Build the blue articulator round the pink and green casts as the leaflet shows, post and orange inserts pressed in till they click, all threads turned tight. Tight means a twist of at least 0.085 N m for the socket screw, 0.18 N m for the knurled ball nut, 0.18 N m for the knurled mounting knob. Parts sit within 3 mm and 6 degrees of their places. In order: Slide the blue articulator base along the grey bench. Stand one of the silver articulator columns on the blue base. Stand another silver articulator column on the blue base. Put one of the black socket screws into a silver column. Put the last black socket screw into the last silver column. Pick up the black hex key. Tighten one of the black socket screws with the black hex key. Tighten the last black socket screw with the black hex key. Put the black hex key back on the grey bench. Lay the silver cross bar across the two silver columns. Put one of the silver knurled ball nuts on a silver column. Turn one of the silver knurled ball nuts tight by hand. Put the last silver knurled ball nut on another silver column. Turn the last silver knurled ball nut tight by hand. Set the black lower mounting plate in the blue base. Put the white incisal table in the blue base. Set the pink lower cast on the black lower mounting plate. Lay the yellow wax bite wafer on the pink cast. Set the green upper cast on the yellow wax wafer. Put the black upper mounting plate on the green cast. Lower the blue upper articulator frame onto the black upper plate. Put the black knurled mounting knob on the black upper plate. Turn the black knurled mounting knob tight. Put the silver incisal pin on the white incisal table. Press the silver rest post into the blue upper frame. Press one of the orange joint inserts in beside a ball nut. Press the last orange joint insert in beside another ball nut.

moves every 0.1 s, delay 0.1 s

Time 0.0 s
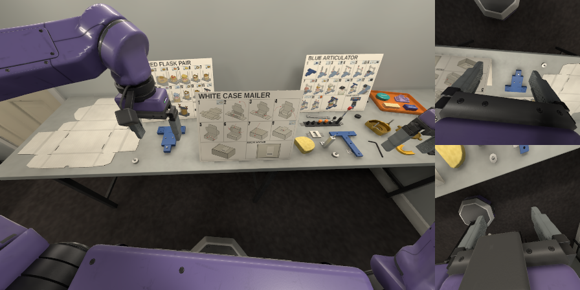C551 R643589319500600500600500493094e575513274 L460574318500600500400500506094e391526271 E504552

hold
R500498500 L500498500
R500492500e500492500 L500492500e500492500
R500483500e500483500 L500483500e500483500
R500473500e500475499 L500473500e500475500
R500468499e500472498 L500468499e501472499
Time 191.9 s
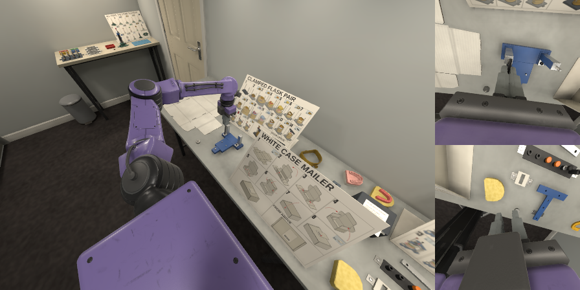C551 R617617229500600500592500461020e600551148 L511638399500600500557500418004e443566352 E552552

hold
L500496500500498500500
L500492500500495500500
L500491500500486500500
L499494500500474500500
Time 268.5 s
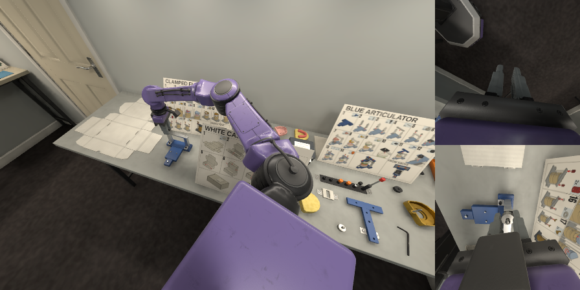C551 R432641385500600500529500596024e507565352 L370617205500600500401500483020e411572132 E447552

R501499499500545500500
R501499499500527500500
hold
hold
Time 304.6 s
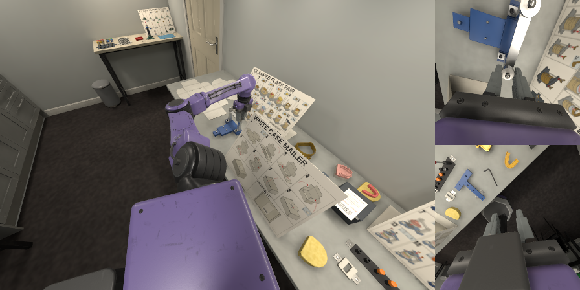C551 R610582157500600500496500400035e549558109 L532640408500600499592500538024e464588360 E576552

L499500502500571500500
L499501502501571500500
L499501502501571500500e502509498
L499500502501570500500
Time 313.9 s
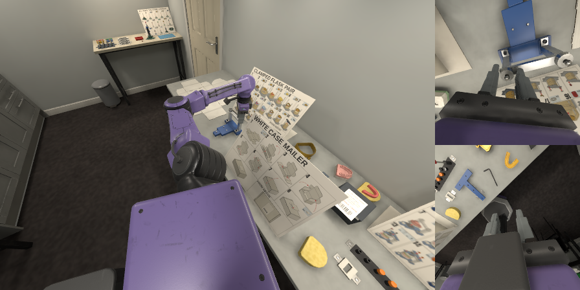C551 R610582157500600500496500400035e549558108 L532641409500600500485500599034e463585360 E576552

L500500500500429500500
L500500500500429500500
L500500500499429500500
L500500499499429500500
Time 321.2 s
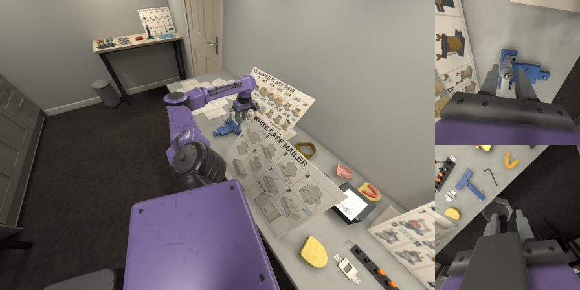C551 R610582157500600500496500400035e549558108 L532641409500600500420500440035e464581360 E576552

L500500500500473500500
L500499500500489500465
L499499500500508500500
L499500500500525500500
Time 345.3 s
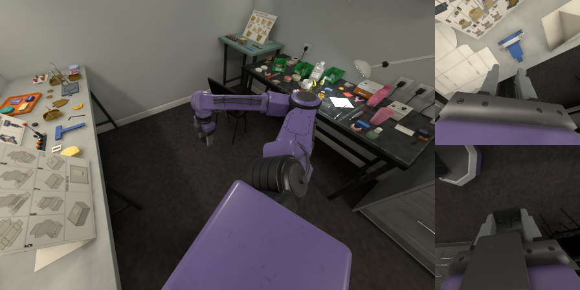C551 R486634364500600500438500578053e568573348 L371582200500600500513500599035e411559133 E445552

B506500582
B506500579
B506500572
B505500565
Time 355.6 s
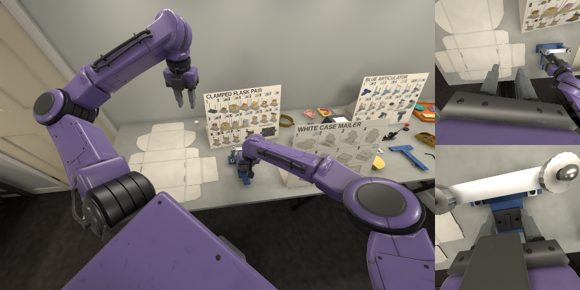C551 R533659344498599517600500510053e573568270 L472582362500600500599500485035e404558325 E537552

hold
hold
hold
hold
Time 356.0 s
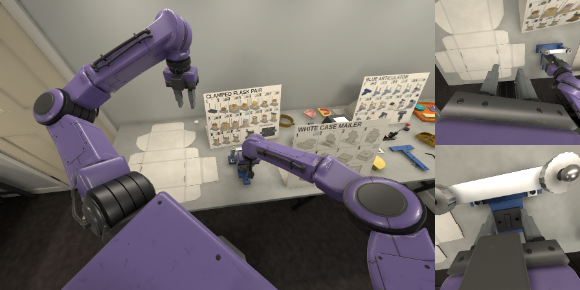C551 R533659343499599517600500510053e573568270 L472582362500600500599500485035e404558324 E537552

R501497500
R501495500
hold
hold
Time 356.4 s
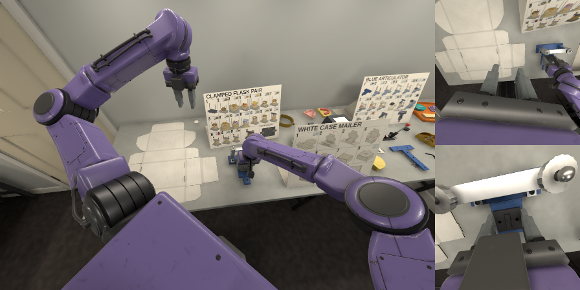C551 R533658343499599517600500510053e573567269 L472582362500600500599500485035e404558324 E537552

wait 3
R500501500
R500503500
R501505500
R501507500
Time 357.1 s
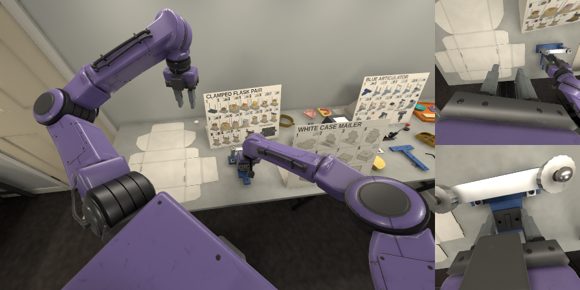C551 R533659343499599517600500510053e573567269 L472582362500600500599500485035e404558324 E537552

R501507499
R500500500
hold
R500500500
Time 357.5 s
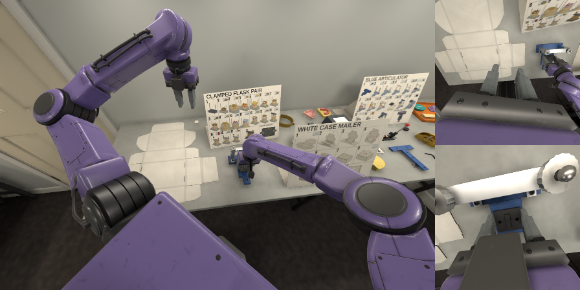C551 R533659343498599517600500510053e573568270 L472582362500600500599500485035e404558324 E537552

hold
hold
hold
R500497499
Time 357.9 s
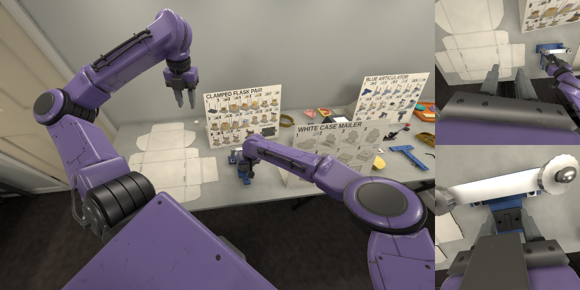C551 R533659343499599517600500510053e573567270 L472582362500600500599500485035e404558324 E537552

R500495499
hold
hold
hold
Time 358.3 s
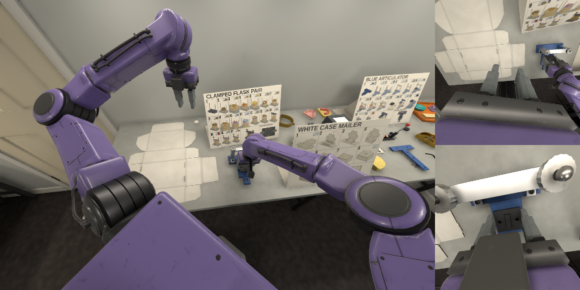C551 R533658343499599517600500510053e573566269 L472582362500600500599500485035e404558324 E537552

hold
R500501500
R500503500
R500506500
R500507499
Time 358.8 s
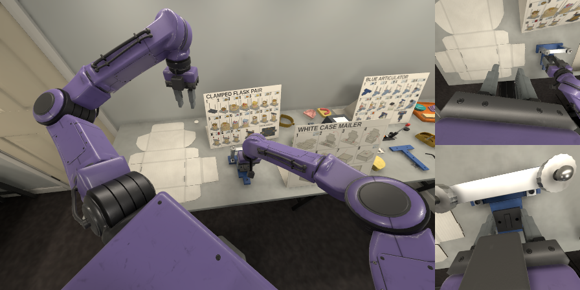C551 R533659343499599517600500510053e573567269 L472582362500600500599500485035e404558324 E537552

R500507499
R500506500
hold
R500502500
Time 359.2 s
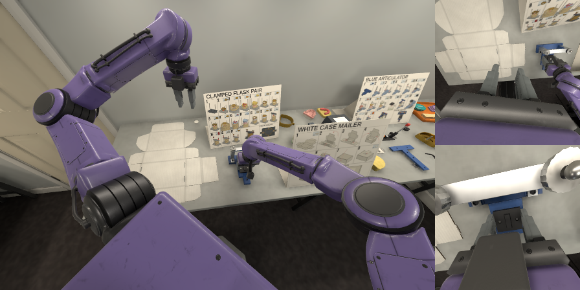C551 R533661343499599517600500510053e572568270 L472582362500600500599500485035e404558324 E537552

R500500500
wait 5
R500500500500500500510
hold
hold
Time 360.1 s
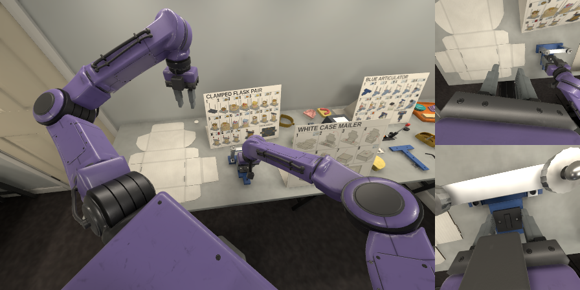C551 R533661343499599517600500510063e572568270 L472582362500600500599500485035e404558324 E537552

hold
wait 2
R500490499 L499507507500495500500
R501479499 L498515516499489500504
R506465494 L496526527497478500500
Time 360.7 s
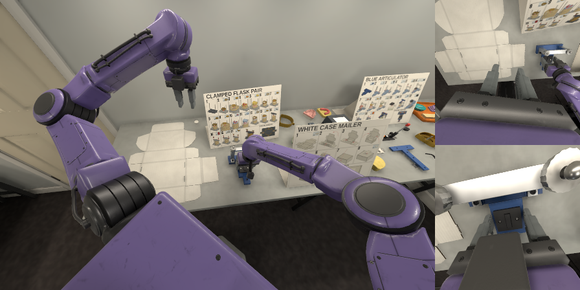C551 R533659343499599517599500510063e572568270 L471583363500600500599500487035e404558324 E537552

R513458487499501500500 L494533535496469500500
R525458474498502500500e532461480 L494536539496462499500
R536463463497503500500e541463473 L495536539496458499500
R544471454497504500500e546465466 L496534536497457498500
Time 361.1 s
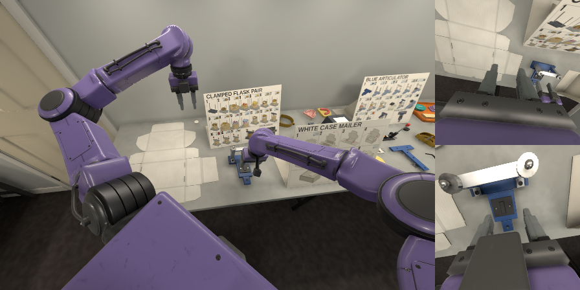C551 R538646338499599516600500509063e578557266 L470593374501600495598500522039e406558325 E537552

R548476450497504500500e545467461 L496532534497456498500
R550480449496505500500e542471458 L496530533497456497500
R550483448496505500500e540476455 L496529532497456497500
R550485448495505500500e537480453 L496529532498456496500
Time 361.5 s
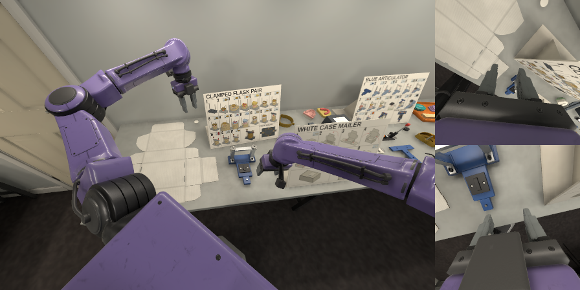C551 R556637320500599513600500503063e597543250 L468606388508599492570501571039e409558329 E537552

R550487447495505500500e535483449 L497528531498456496500
R550487447495505500500e532487447 L497528531499456496500
R550488447495505500500e530490444 L497527531499456496500
R550488447495505500500e527494442 L497528531500456495500
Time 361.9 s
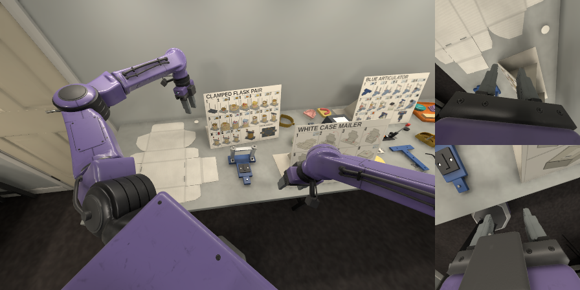C551 R573632302500600509600500497063e608538232 L467615398515599495526501596039e412558331 E537552

R551489447495506500500e524497439 L497528532501456495500
R551489447496505500500e520501437 L497529532501456495500
R551489447496505500500e517505435 L497529533502456495500
R551490447496505500500e514510433 L496531534502456495500
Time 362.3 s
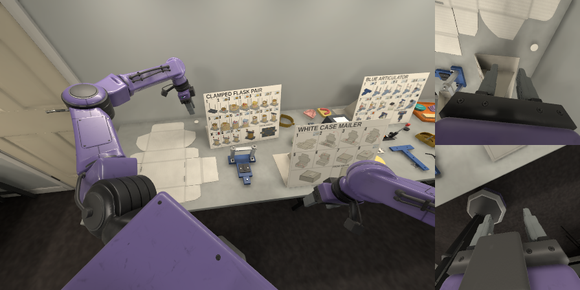C551 R588629287500600506600500492063e615537216 L466624407520598503482501598039e414559332 E537552

R550490447496505500500e509513434 L495532534503456495500
R549491449496504500500e506519435 L494535536504456496500
R546491452496503500500e502522441 L494538536504457496500
R538493460e500523452 L494543534504458497500
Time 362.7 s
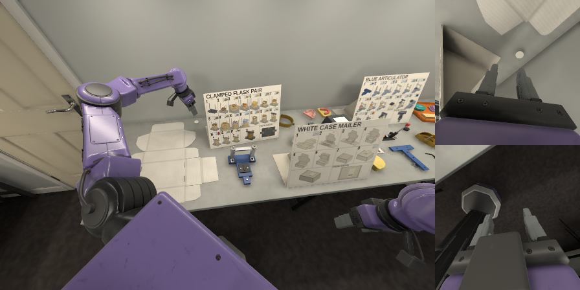C551 R606625268500600502599501486063e619544188 L464637420520596518432500573039e421560337 E537552

R528495471e499519465 L494546531504461497500
R516498483 L496542522504469498500
L497534513503479499500
L499520506502489499500
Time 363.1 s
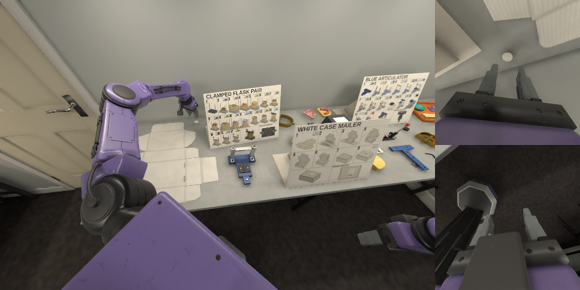C551 R613624261500600501599501486063e618549179 L462651428513595527409500542039e429564341 E537552

L499509502
hold
hold
hold
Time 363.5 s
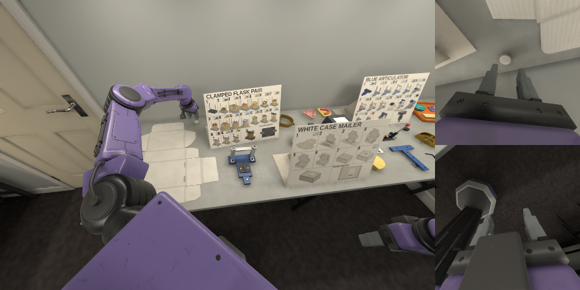C551 R614624260500600500599500486063e619549179 L462653429512595529408500539039e431565341 E537552

L503508501
L506517501
L508526503
L507527505501499500500
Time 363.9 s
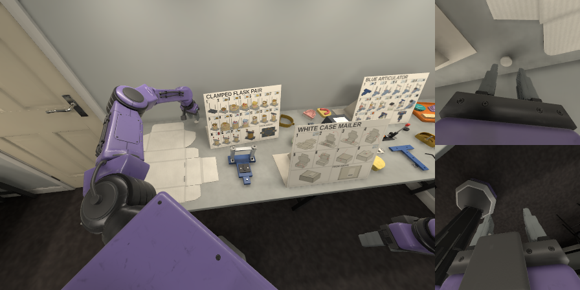C551 R614624260500600500599500486063e619549179 L463656429512595529408500539039e432566342 E537552

L505524505
L503518505
L501511503
L500505501500500500500
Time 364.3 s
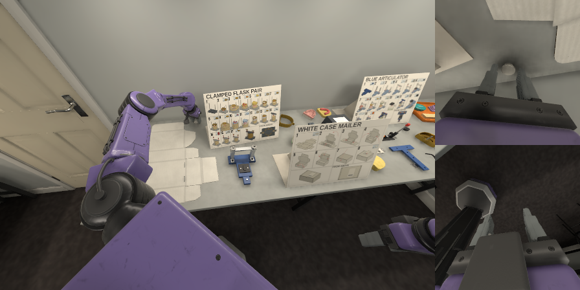C551 R614624260500600500599500486063e619549179 L465665431512595529407500538039e438573344 E537552

L500501500
hold
L500500500500500500461
hold
L500500500
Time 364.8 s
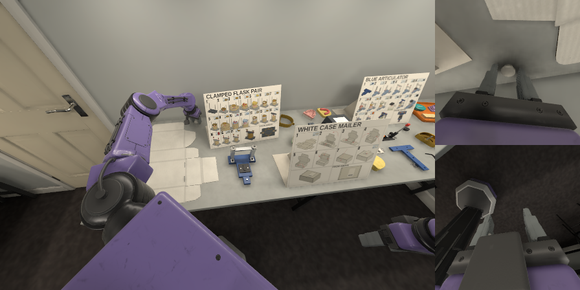C551 R614624260500600500599500486063e619549179 L465665431512595529407500538027e438573344 E537552

hold
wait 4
L500489500500501500500
L499476498500503500500
L498458493500506500500e474475492
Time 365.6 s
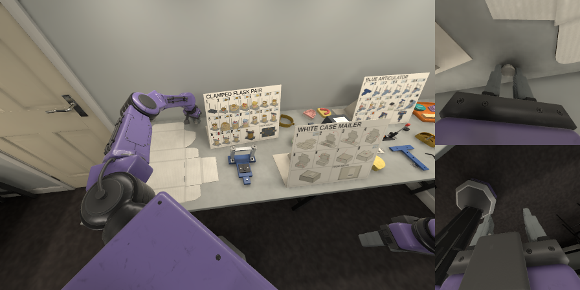C551 R614624260500600500599500486063e619549179 L465664431512595529408500538026e438573344 E537552

L496446484500510500500
L495443470500513500500
L496447456499516500500
L502458444499518500500
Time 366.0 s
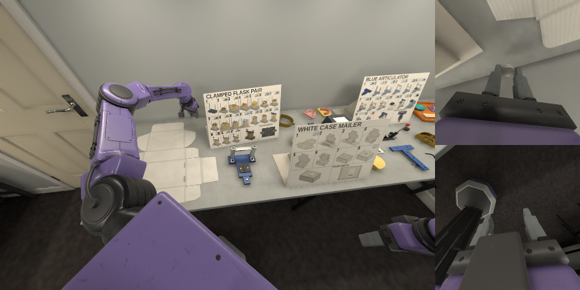C551 R614624260500600500599500486063e619549179 L463644423516595528414499551026e421561337 E537552

L508468436499520500500
L515477432499521501500
L520483431499523501500
L525487431499524501500
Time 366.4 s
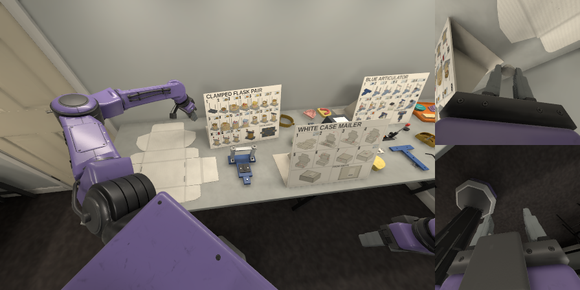C551 R614624260500600500599500486063e619549179 L466635404521595524426499567026e407563328 E537552

L528490432499524500500
L531493434499524500500e486533482
L533495436499525500500
L535497437499525501500
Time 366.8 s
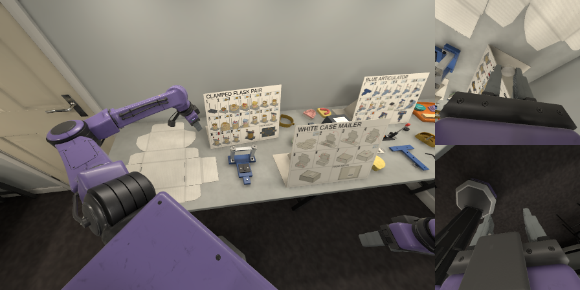C551 R614624260500600500599500486063e619549179 L476632382527595518447499585026e397578319 E537552

L537498439499525500500
L540499440499525500500
L542501441499525500500
L544502442499525500500
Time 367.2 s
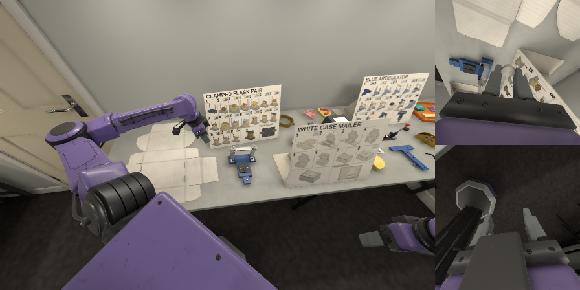C551 R614624260500600500599500486063e619549179 L489631362530595509473499596026e397579318 E537552

L547504444499525500500
L550505447499524500500
L552508449499523500500
L555510452499522499500e564452531
